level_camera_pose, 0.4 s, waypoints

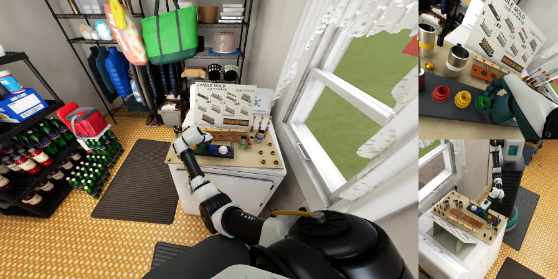R -41 585 567, 0 100 8, 40 -8 91, 23, tips 14 29 124, 23 67 125, 5 67 126, -10 43 56, -22 41 51. Base. Head -26 43. Camera 1558, 0 69 73, 100 0 0
R490646392500600508540492591023t500500500i500500500m500500500r500500500l500500500 B500500500 E500500

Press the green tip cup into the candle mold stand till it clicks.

R490652391500600508540492591008t504532487i498484495m500483493
